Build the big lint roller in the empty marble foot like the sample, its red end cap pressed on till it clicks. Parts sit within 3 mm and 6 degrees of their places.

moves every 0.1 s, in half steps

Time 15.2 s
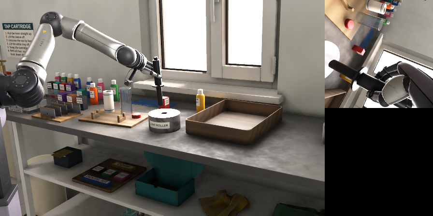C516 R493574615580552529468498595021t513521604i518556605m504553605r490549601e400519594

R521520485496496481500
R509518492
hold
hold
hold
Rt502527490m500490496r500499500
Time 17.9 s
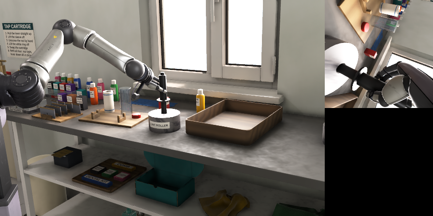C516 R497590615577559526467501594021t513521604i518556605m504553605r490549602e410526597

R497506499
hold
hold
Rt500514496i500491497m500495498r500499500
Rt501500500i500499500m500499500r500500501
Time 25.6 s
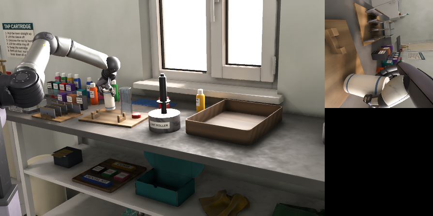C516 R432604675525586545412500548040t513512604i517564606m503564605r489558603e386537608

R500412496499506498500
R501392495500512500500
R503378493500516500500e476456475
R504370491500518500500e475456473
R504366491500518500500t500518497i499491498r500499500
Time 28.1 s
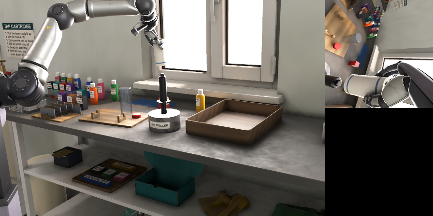C516 R495546616547586520462500592039t513512604i518563605m503564605r489558603e411512582

R516514481
hold
hold
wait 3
R496498500
R495498503
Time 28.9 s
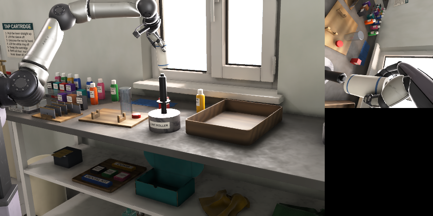C516 R496547614548586518463501593039t513512604i518563605m503564605r489558603e413512581

hold
hold
R497498499
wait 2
R497506499499500503500
R496514500498500508500
R496520500496500512500
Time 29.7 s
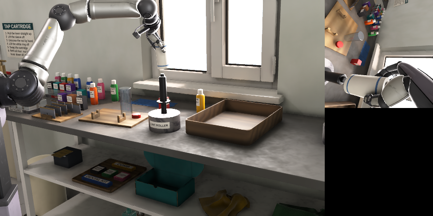C516 R496549614546587518463500593039t513512604i518563605m503564605r489558603e413512581

R496522500496500512500
R496524500495500508500
R496526500
R497528499
R497530499
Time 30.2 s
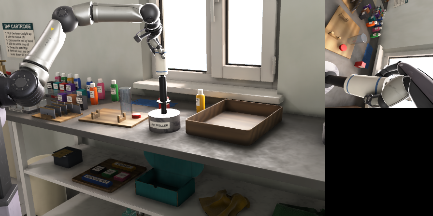C516 R495554615541590516463501593039t513512604i518563605m503564605r489558603e415514583

R499534498
R497542499
R497556499
R497568499
R497576499
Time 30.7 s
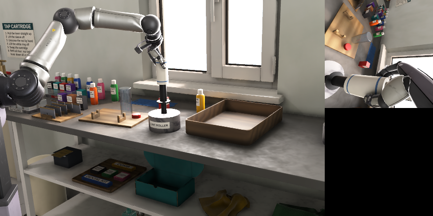C516 R495565614542590516463501593039t513512604i518563605m503564605r489558603e415516585

R498576501
R497568499
R497556499
R497540499
R497526499
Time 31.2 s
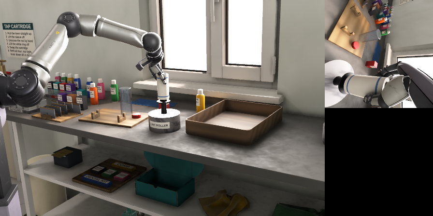C516 R496580615542590516463501593039t513512604i518563605m503564605r489558603e417519587

R497514499t499518497r501498499
hold
hold
hold
Rt500509499i500495499m500497499
Rt501500500i500500501m500499500r499500500
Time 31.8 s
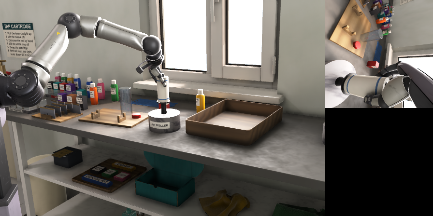C516 R495582615542590516463501593039t512512604i518563605m503564605r490559602e418520587

Rt500498500i500502500m500502500r500502500
Rt500498500i500503500m500503500r500503500
Rt500497500i500504500m500504500r500505500
Rt500494500i500507500m500508500r500511500
Rt500496500m500506500r500512500
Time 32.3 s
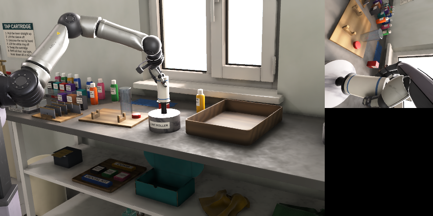C516 R495582615542590516463501593046t512508605i518567606m503567606r489562602e418520587

Rt500498500
Ri500502500
hold
R493488497
R485472495
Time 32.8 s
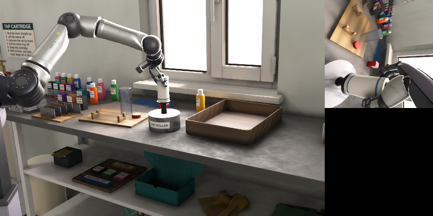C516 R495581614542590516463501593055t512505605i518572606m503572606r489573602e417520587

R464464491500496500500
R439470488502488499500
R418498489502478499500
R406534496503468498500e461478493
R406562510502462499500e474490499
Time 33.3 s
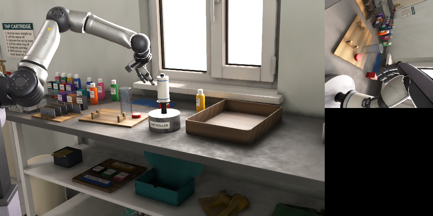C516 R483579613540589521453500588055t512505605i518572606m503572606r489573602e409514587

R410580524502460499500
R419586540502460499500
R427588553503460498500
R443586567503460498500
R456586578503460498500
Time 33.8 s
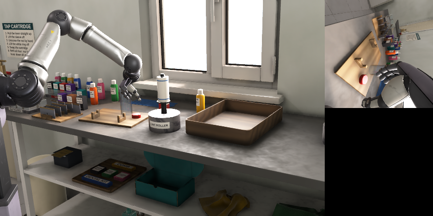C516 R466597622533588534429500570055t512505605i518572606m503572606r489573602e408517590

R472580585502462499500
R484570585502464499500
R493556574502470499500
R497540558503478498500
R498524536503486498500
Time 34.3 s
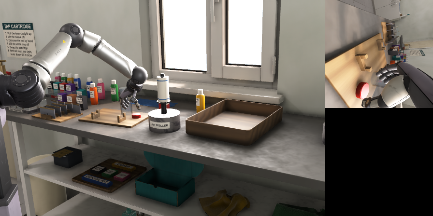C516 R462613641524587543413500550055t512505605i518572606m503572606r489573602e415529597

R499510517
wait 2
R499498498500500500500
hold
R501506502
R505518509
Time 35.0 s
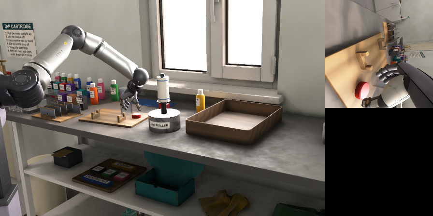C516 R462614642523587544412500548055t512505605i518572606m503572606r489573602e416532598

R510532517497500499500
R513542522
R513542522
R510538517
R506526513
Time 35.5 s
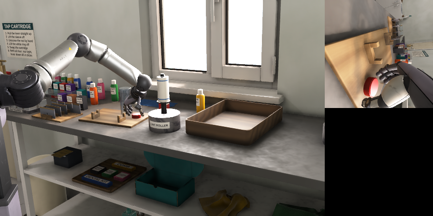C516 R465622646523587543412500548055t512505605i518572606m503572606r489573602e420539600

hold
hold
hold
Rt500504500i501496500m500496500r500496500
R501506502499500498500t500505500i501495500m500495500r500495500
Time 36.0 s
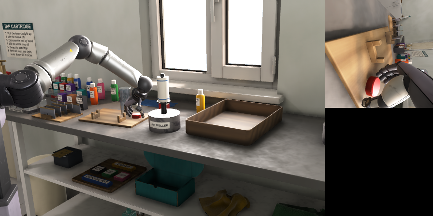C516 R465623647523587544412499547052t512507605i517572605m503571606r489572602e421541600

Rm500495500
Rt500505500i500495500m500495500r500495500
Rt500504500i500495500m500495500r500495500
Rt500504500i501495500m500494500r500495500
Rt500504500i501495501m500494500r500495500
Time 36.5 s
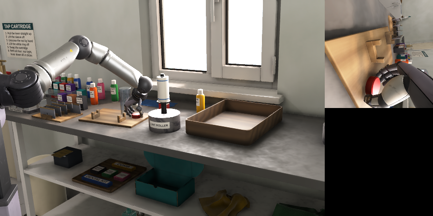C516 R465623647522587544412499547041t512513605i517570605m503563606r489564602e421541600

Rt500504500m500494500r500495500
Rt500501500i501495500m500497500r500495500
Rt501507499i501496500m500497499r500498500
Rt502522494i501487498m500493497r500499500
Rt503536487i500479496m501489496
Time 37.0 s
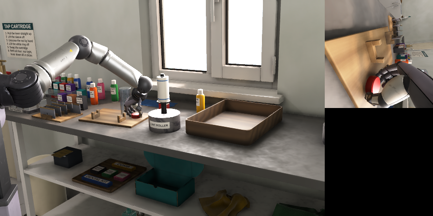C516 R465623647522587544412499547033t514519604i517566605m503563606r489559602e421541600

R502502499t503536486i500476495m501486495
R502486499t502534486i500477495m501480493r500498500
R503464498499502498500i501477494m501479493r500497500
R504438495499506498500t501531487i501480495m501480493
R506418487499510498500t500525492i500486497m501484495
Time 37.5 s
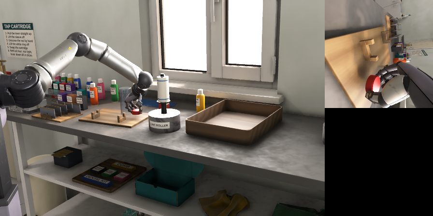C516 R466617647524587542413500549031t514519604i518564605m503562606r489557602e419538599

R512402481500518500500
R519390474500524500500
R525384471500528500500t501526491
R525380468500530500500
R525380468500530500500e471442468
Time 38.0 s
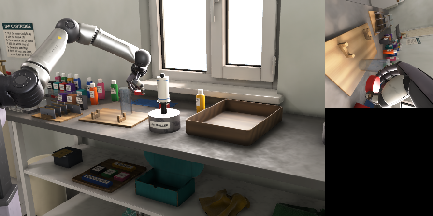C516 R471593641532587537424500564032t513518604i517564605m503562606r489556602e413525595

R525378468500530500500
R529380466500530500500
R531384462500530500500
R539392456502532499500
R547402446502534499500
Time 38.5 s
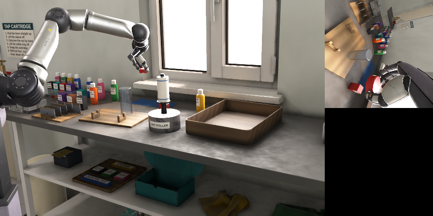C516 R479568633539587529440500580032t513518604i517564605m503562606r489556602e407515588

R560426433500534500500
R570452423500534500500
R573476420500530500500
R568492426499526498500
R547508446499518498500
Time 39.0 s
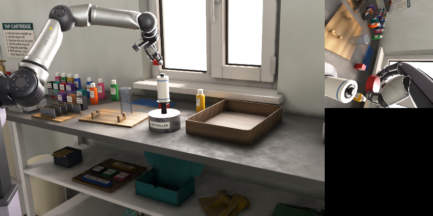C516 R494560617545587519460500592032t513518604i517564605m503562606r489556602e412513583

R525518468
R509518488
R501510497500502500500t500526491
hold
hold
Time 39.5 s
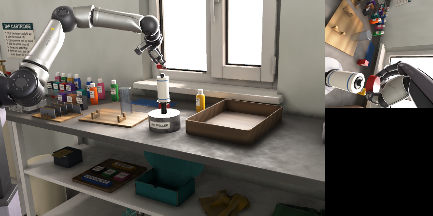C516 R496563614545587518463500593032t513518604i517564605m503562606r489556602e414514583

hold
R497514499501500497500
R499526498
R499532498501500497500
R499528498
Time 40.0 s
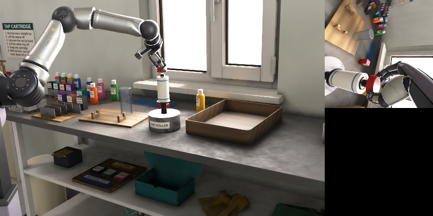C516 R497567614547587518463500593032t513518604i517564605m503562606r489556602e414514583

R497526499
R497524499
R499524498
R499524498
R502524499
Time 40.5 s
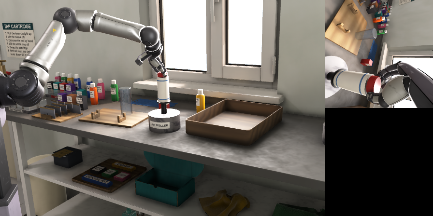C516 R496572614547586519463500593032t511518604i517563605m503562606r489556602e415515584

R502526499t502530490i500485497m501483494
R504526500t504533487i500483496m501482493
R504522500t506537484i500481495m501481492
R504512500t507537484i501480495m501484495
R503500501
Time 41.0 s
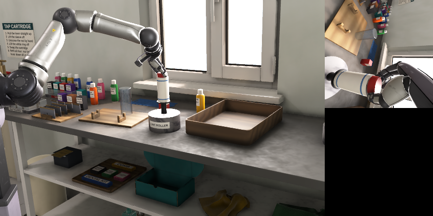C516 R496572614547586519463499593031t510519604i516563604m503562606r489556602e416516584

R501492502
R498488501
R497488499
Rt504534486i499481495
Rt503526491i499485497m500486495
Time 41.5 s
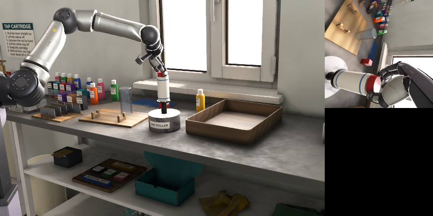C516 R497571614547587518463500593031t512519604i518564605m504562607r489556602e415516584

Rt502526491
hold
hold
R496500500
R496504500
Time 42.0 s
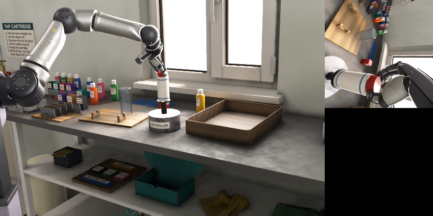C516 R497571614547587518463500593032t512519604i517564605m503562606r489556602e415515584

hold
R497502499
R497500499
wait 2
Rt500520495i500489498m500490497
Rt500507499i500496500m500496499
